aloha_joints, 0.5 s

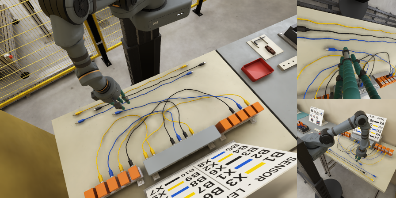R joints 70 -22 57 119 38 20 35, 341 -300 926, 5 25 -97, -77 62 12, 30. Torso joints 937. Base. Camera 729 -322 1683, -42 17 -89, 44 90 -4
[1.215, -0.393, 0.994, 2.078, 0.669, 0.356, 0.604, 0.23, 0.937, 0.000, 0.000, 0.000]

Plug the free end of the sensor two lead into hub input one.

[1.189, -0.310, 1.156, 1.869, 0.509, 0.405, 0.670, 0.23, 0.937, 0.000, 0.000, 0.000]
